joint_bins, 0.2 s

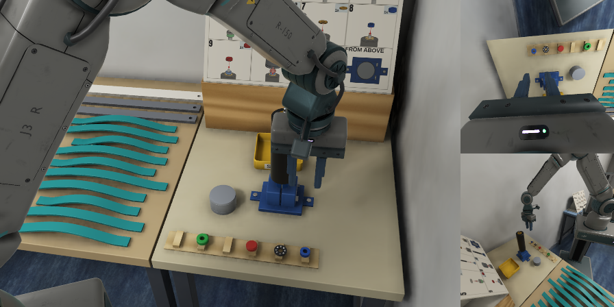R joints 69 35 4 102 -3 43 -39, 268 -472 190, 0 -1 -100, 41 91 0, 31. Torso joints 543. Base. Camera -243 -248 762, 72 -14 -68, -24 -97 -5

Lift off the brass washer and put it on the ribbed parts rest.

119 122 129 113 129 148 137 79 128 128 128 128
